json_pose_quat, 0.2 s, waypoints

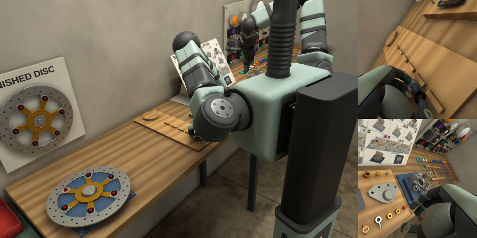R 454 -300 1071, 0 0 -100, 62 -79 0, 23, tips 13 21 104, 20 58 105, 5 57 105, -9 34 55. L 374 54 863, -1 0 -100, -98 -18 1, 8, tips 14 -24 90, 16 -52 91, 6 -37 59, -8 -34 53. Base. Camera -409 618 1511, 75 -45 -49, -55 -83 -8
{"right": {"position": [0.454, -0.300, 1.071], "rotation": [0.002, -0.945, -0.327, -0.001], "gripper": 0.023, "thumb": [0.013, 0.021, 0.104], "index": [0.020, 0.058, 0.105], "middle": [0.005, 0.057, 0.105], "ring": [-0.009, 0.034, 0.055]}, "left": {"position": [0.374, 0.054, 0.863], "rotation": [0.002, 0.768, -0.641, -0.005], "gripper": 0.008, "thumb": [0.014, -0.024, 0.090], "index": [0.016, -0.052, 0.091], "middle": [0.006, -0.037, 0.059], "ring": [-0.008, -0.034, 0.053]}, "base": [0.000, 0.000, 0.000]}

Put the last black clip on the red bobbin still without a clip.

{"right": {"thumb": [0.012, 0.021, 0.105], "middle": [0.005, 0.058, 0.105]}, "left": {"position": [0.375, 0.057, 0.880], "gripper": 0.000, "thumb": [0.015, -0.034, 0.086], "index": [0.016, -0.043, 0.087], "middle": [0.006, -0.037, 0.057], "ring": [-0.008, -0.034, 0.051]}}
